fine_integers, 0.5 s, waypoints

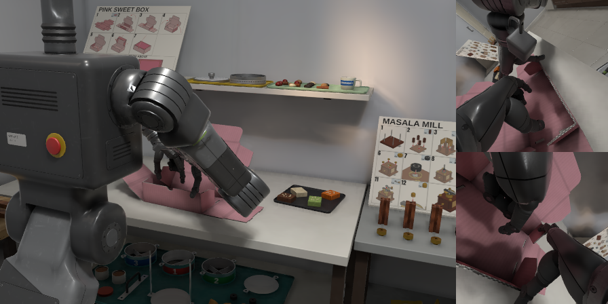R 459 -103 53, -3 -26 -97, 99 -11 0, 96, tips 15 -36 106, 21 130 107, 4 130 108, -13 131 104, -31 125 84. L 464 36 75, 4 -2 -100, 2 100 -2, 47, tips 15 -6 125, 15 -92 125, 6 -43 74, -10 -40 66, -21 -39 60. Base. Camera -726 -688 536, 88 39 -26, 41 -91 2
45949,-10338,5303,21971,19665,-2889,9600,1506,-3633,10635,2094,12963,10693,398,13006,10834,-1265,13073,10428,-3067,12484,8354,46400,3609,7550,258,31003,-241,4707,1531,-565,12453,1528,-9227,12544,626,-4318,7422,-972,-3999,6636,-2144,-3855,5974,0,0,0

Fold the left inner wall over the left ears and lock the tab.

45925,-10466,4981,21930,19594,-2887,9600,1607,-3387,10843,1693,12961,10737,708,12871,10839,-1263,13087,10419,-3062,12494,8340,47120,8147,11610,390,31122,-1747,2456,1521,-1892,12461,1528,-7568,12552,628,-4319,7433,-977,-3993,6641,-2082,-3869,5891,-16,31,-4
